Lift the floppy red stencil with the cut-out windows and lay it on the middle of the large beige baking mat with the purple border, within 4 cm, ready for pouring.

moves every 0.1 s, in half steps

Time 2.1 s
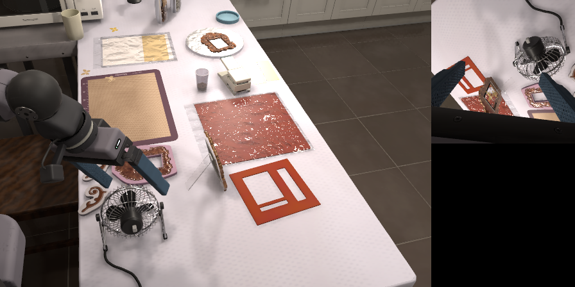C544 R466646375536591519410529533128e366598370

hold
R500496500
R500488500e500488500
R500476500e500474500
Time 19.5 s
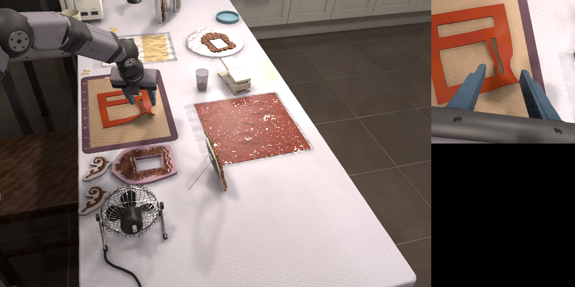C544 R447692501500590544600500499043e405589420

R511542489504472502473
R504542494504474500500
R502536496504480500500
R502530498502490500500
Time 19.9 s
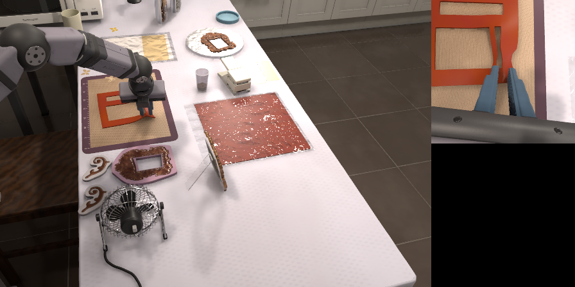C544 R448701500491588546598501518016e411596420

R502526500500496500500
R500516500
hold
hold
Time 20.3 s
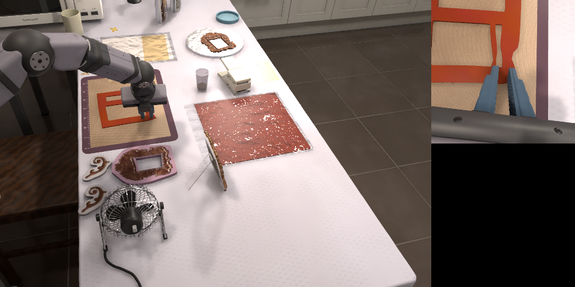C544 R448703500491588546598500519016e412598420

R498492498
R498472494500500500540
R497438486500500500540
R494412472500500500540
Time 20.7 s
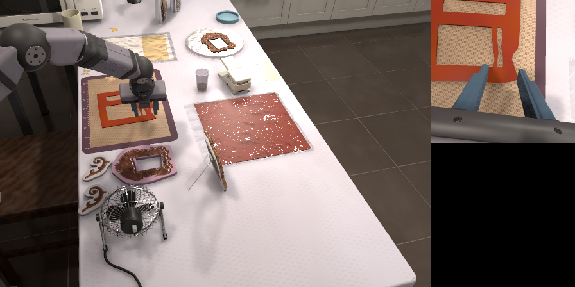C544 R448697498490588546598501519056e410593418

R491402458500500500533
R489408451
R491426454
R492452464
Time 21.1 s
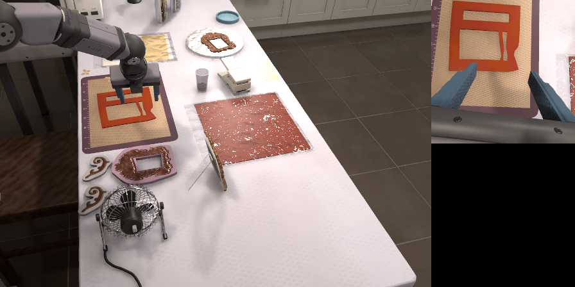C544 R446678489491588546598500519089e405578409

R495478482
hold
R500500500
hold
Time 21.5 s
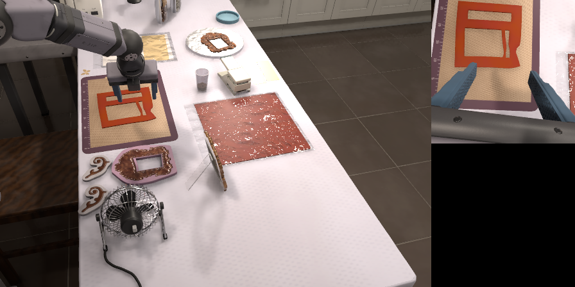C544 R445675487490588546598500519089e403576407

hold
hold
hold
hold
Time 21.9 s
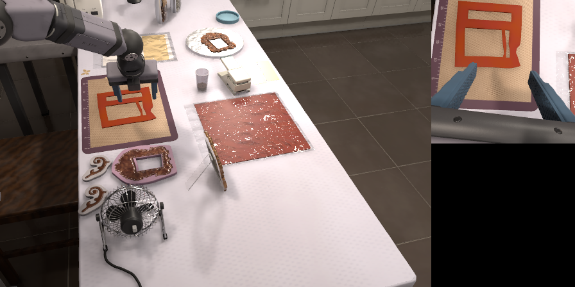C544 R445675486490588546598501519089e403576407

hold
hold
hold
hold
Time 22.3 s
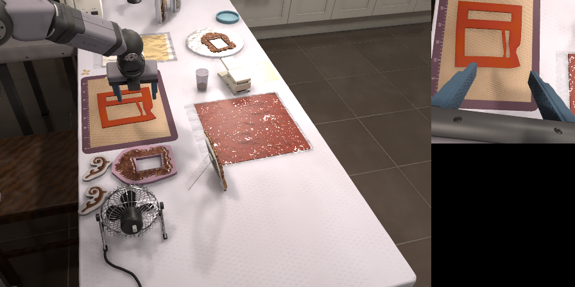C544 R445675486490588546598501519089e403576407

done
